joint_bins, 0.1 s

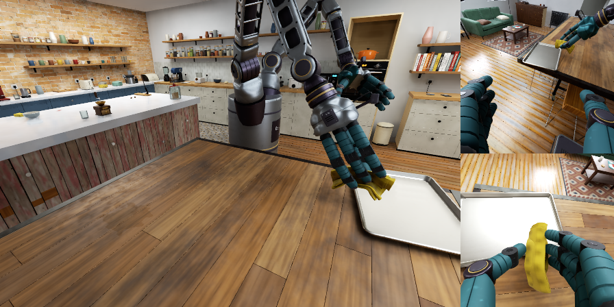R joints 34 19 -8 119 133 9 -90, 642 -625 1195, 61 -17 -78, -2 -98 19, 43, tips 0 -41 231, 37 29 233, 0 30 234, -37 40 235. L joints 17 24 13 134 -93 -32 119, 598 -29 1299, 36 -79 -50, -89 -45 8, 202, tips 0 120 232, 37 -117 234, 0 -117 234, -37 -117 234. Torso joints 312. Camera 589 -1283 1507, -47 78 -42, 86 51 -2

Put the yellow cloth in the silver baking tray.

120 135 125 122 137 127 123 35 128 128 128 128 128 128 128 128 128 128 128 128 128 128 128 128 128 128 128 255 128 128 128 128 128 128 128 128 128 128 128 128 128
